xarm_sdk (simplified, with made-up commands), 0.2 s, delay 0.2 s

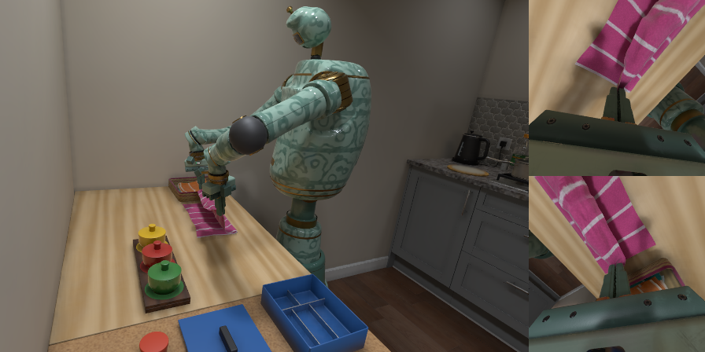R 412 -138 91, -16 4 -99, 98 -5 -16, 1. L 331 116 89, -11 -13 -99, -75 -64 17, 2. Base. Camera 351 1154 537, -15 -95 -28, -99 12 10
right.set_servo_cartesian([412.1, -138.2, 91.2, -170.5, -1.5, 86.6])
right.set_gripper_position(11)
left.set_servo_cartesian([331.0, 116.3, 89.4, 170.3, -1.4, -49.0])
left.set_gripper_position(17)
base.move(0.0, 0.0, 0.0)

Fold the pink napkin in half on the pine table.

right.set_servo_cartesian([429.9, -132.5, 66.4, -168.0, -0.3, 86.7])
right.set_gripper_position(2)
left.set_servo_cartesian([350.1, 122.0, 63.7, 167.6, -0.8, -48.9])
left.set_gripper_position(41)
